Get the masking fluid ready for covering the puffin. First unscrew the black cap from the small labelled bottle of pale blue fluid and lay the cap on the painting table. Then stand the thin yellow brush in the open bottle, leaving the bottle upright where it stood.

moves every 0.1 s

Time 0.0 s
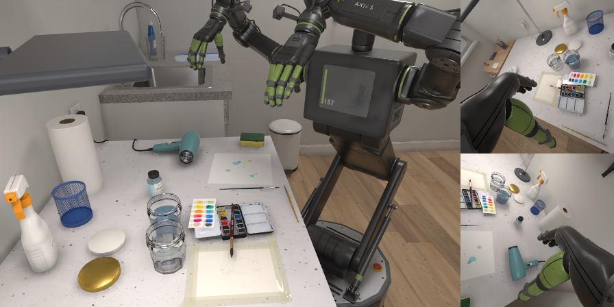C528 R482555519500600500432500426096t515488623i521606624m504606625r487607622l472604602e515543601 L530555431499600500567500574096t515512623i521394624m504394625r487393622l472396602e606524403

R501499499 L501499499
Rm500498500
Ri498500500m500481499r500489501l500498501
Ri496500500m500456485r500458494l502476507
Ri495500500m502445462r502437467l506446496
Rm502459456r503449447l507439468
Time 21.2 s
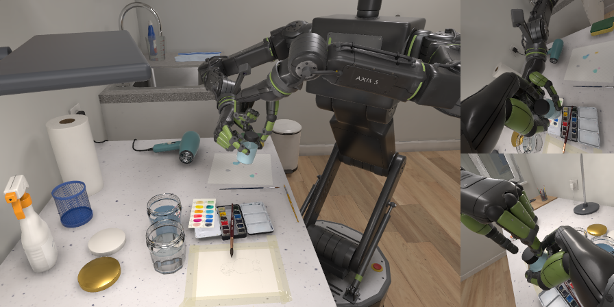C528 R509584416560551439433491426020t516521624i516566625m506546562r490543556l478542551e483568538 L511572416485599502565512425026t515482625i515426626m507456574r490460566l478461560e605542391

L498506502t500496500i500506500
L499504502t500496500i500507500
Lt500495500i500501500
Lt500495500
L502500500t500499499i500502499
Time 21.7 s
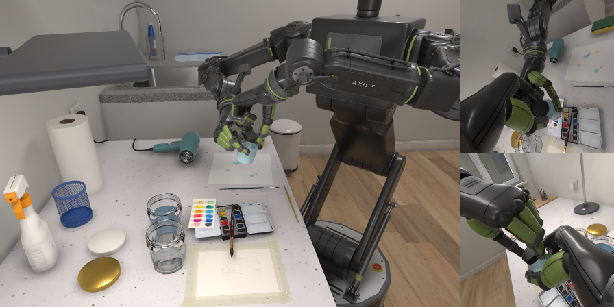C528 R509584416560551439433491426020t516521624i516566625m506546562r490543556l478542551e483568538 L510574417484599502565512425018t515476625i515430626m507456574r490460566l478461560e604543391

Lt500494498i501512497m500500499r500500499l501500499
Lt501487497i502520495m500500497r500500497l501500497
Lt501481495i503523493
Lt502480495m500500497r500500497l501500497
Lm500500497r500500497l501500498
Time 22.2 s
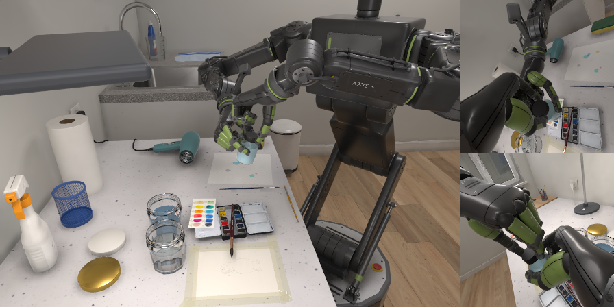C528 R509584415560551439433491426020t516521624i516566625m506546562r490543556l478542551e483568538 L510574417484599502565512425016t515476624i515434625m507456571r490460563l479461557e604544391

R500498501500501500500 L501499500500499500500m500500497l500500498
R501499501500503500500 L501499500501494500500m500500497r500500497l500500498e505495498
R501499500499507501500 L501499499502489500500
R500499500498511501500 L500499498503482500500m500500497r500499497l500499498
R499499500498514501500 L499499498503477500500
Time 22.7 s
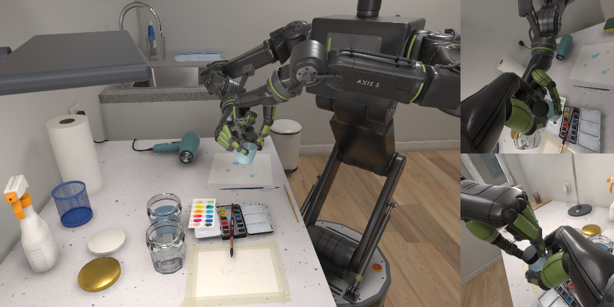C528 R508584415554551433426489433020t515521624i516566625m506546562r490543556l478542551e485574538 L510574416484599502576514437016t515476624i515434625m507456567r490460559l479460554e607542390

R499499499497517501500e515528495 L499500498504472500500m500500497r500499498l500499498
R499499499497519501500 L499500497505469500500
R498499499496520501500 L498500497506467500500m500499498r500499498l500499498
R498499499496521501500 L498500497506466500500
R498500499496521501500 L498501498506465500500
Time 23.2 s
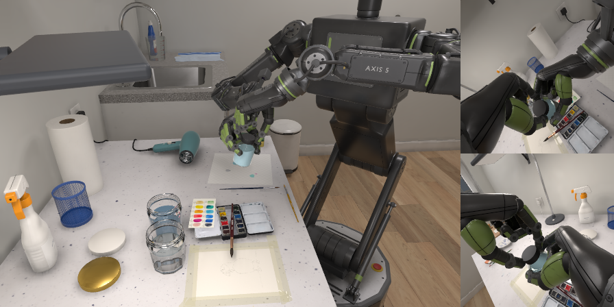C528 R506584414526547416408485463020t515521624i516566625m506546562r490543556l478542551e496590533 L508575415483599502598517490016t515475624i515434625m507455563r490458556l478459551e612535388

R498499499496521501500e523522480 L498500498506466500500r500498499
R498499499496521501500 L498500497506466500500
R498499498496520501500 L498500497506466500500
R498500498496521501500 L498501498506465500500e480497508
R498500499497521501500 L498500498506465500500
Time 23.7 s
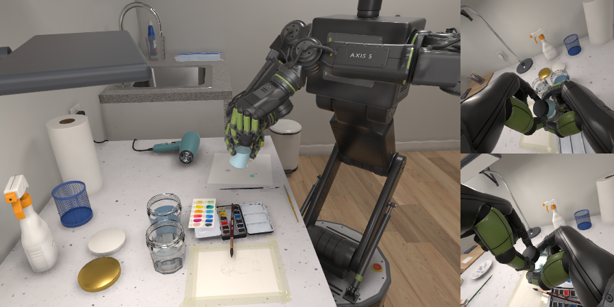C528 R503585412491541409402482502021t513520624i516566625m506546562r490543556l478542551e509601521 L506576413482598503584514552016t515475624i515434625m507455563r490457555l478458551e606533391

R498500499497521501500t504519496 L498500498507465499500
R499501498496520501500e523506474 L498501498507466499500e474496514
R499500498496520501500 L498500497506466500500
R499499499497520501500 L499500497505467500500
R499500499497520500500 L499500498506467499500
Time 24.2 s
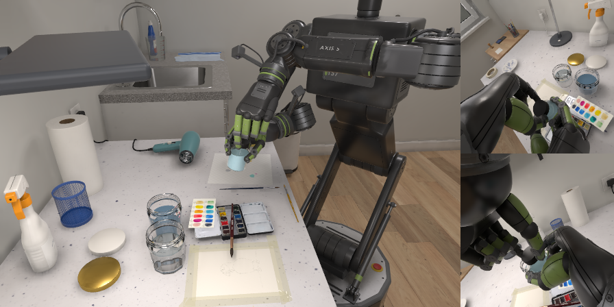C528 R501585412457535417410482539021t515520624i516566625m506546562r490543556l478542551e522605507 L505576411481598503537504593016t515476624i515434625m507455563r490457555l478458551e592531399

R499500499496520500500 L499500497506468499500
R499499499497517501500e515494476 L499500497505471499500e478500517
R499499499498514501500e505490479 L500500498504476499500
R499499499498511500500 L500500499503482500500
R500499500498508500500e500492488 L500500500502487500500
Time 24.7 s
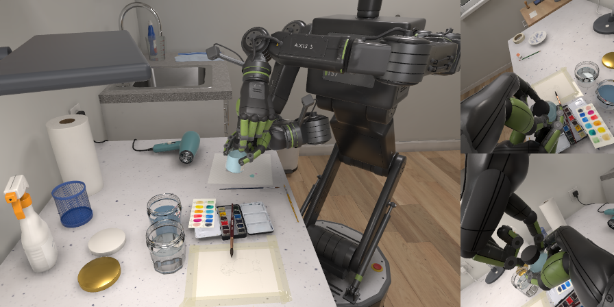C528 R499586411433530432426483565021t515520624i516566625m506546562r490543556l478542551e529602495 L504577410480598504489494599016t516476624i515435625m507455563r490457555l478458551e582532408

hold
hold
L501499500500500500500
hold
Lt499480495i503519494
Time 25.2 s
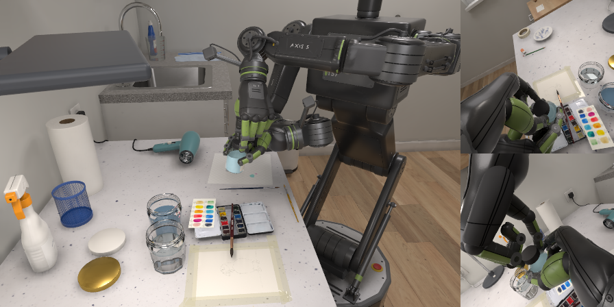C528 R499586411431529434428484567021t515520624i516566625m506546562r490543556l478542551e528600493 L504577410481598504483493598016t516476624i515435625m507455563r490457555l478458551e581532409

hold
L502497500
L502495501
L502494500
R500499501 L502494500t501479494
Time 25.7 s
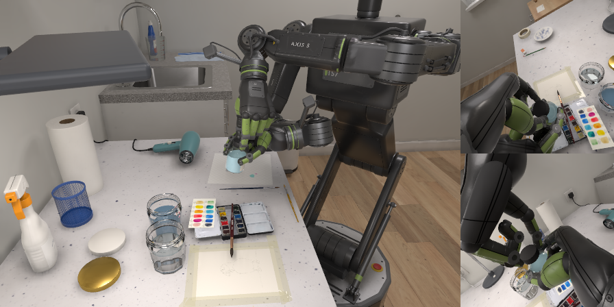C528 R499586411431529434428484567021t515520624i516566625m506546562r490543556l478542551e528600493 L504575410481598504483493598017t515477624i515435625m507455563r490457555l478458551e581532409

hold
hold
L501498501
hold
R499500502 L502498500
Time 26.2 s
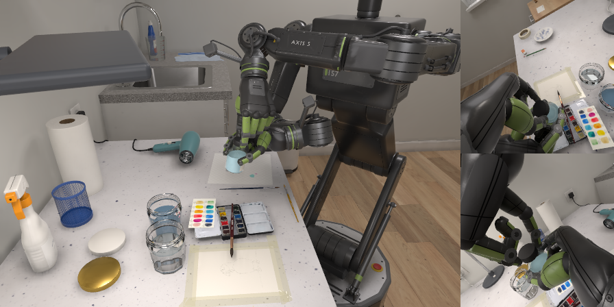C528 R499586411431529433428484567021t515520624i516566625m506546562r490543556l478542551e528600494 L504575410481598504483493598016t515476624i515435625m507455563r490457555l478458551e581531409

R495504504500499498500 L504494498499502499500
R489509507500498496500 L508492495499504498500
R478512515499498495500 L513501489499506497500
R466513523499498495500e478507531 L519513481499507496500
R458514528500497496500e473505538 L523524476499506496500
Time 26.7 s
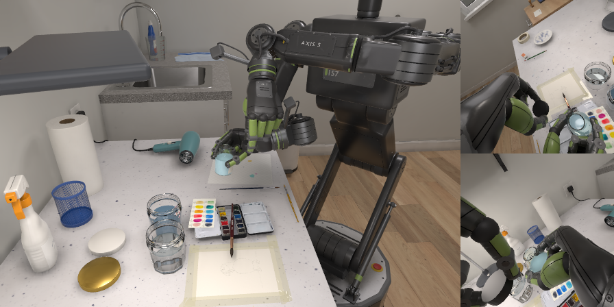C528 R489591417435533431425489565021t516520624i516566625m506546562r490543556l478542551e523603503 L509576404485599503491495599016t514476624i515434625m507455563r490457555l478458551e586532403

R454514531500497496500e474504542 L525530474499506497500
R453516532500498496500e476502542 L525534473499506497500
R452516533500499497500e477499542 L526536472499506497500
R453517532500499498500e480496541 L526539473499505497500
R454520531500499497500e483494539 L525542474499505497500
